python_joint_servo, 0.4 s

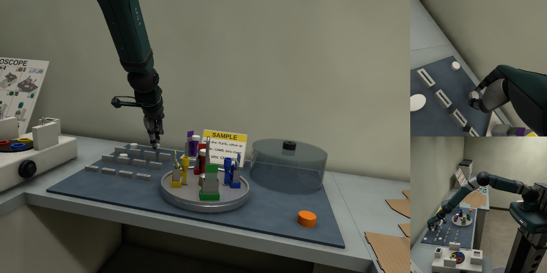R joints 20 73 71 -2 -11, 710 -228 43, -2 -12 -99, 98 -19 0, 9, tips 15 30 124, 15 64 125, 6 44 66. Torso joints 827. Base. Camera -186 -270 313, 96 -12 -26, -10 -99 7
arm.servo_j([0.349, 1.269, 1.242, -0.027, -0.195])
arm.gripper.move(0.009)
arm.move_thumb(0.015, 0.030, 0.124)
arm.move_index(0.015, 0.064, 0.125)
arm.move_middle(0.006, 0.044, 0.066)
torso.move(0.827)
base.move(0.000, 0.000, 0.000)

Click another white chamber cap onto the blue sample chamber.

arm.servo_j([0.384, 1.041, 1.439, 0.005, -0.146])
arm.gripper.move(0.000)
arm.move_thumb(0.016, 0.040, 0.121)
arm.move_index(0.017, 0.054, 0.123)
arm.move_middle(0.007, 0.045, 0.062)
